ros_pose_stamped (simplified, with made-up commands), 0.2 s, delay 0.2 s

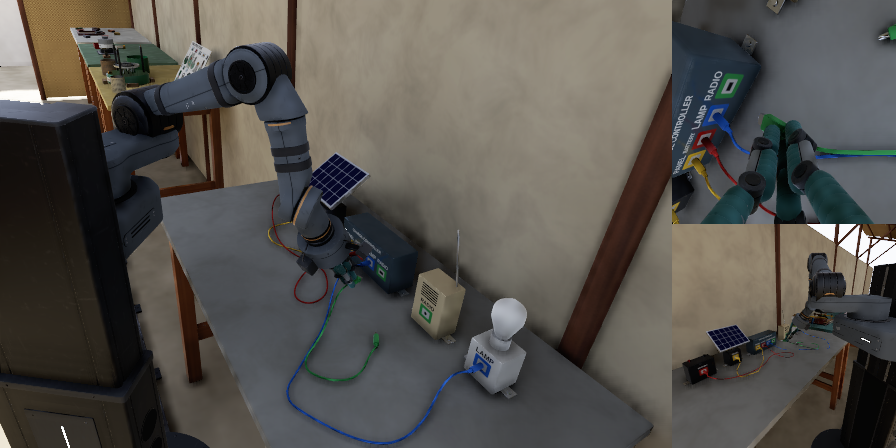R 218 -481 76, 44 -34 -83, -86 -43 -27, 8. Base. Camera -637 -494 690, 87 6 -48, 10 -99 7
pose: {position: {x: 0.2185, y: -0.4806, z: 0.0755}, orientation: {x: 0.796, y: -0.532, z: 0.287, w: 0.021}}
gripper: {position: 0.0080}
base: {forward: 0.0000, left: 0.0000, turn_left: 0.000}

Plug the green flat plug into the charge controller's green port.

pose: {position: {x: 0.2631, y: -0.5014, z: 0.0602}, orientation: {x: 0.713, y: -0.626, z: 0.310, w: 0.059}}
gripper: {position: 0.0000}
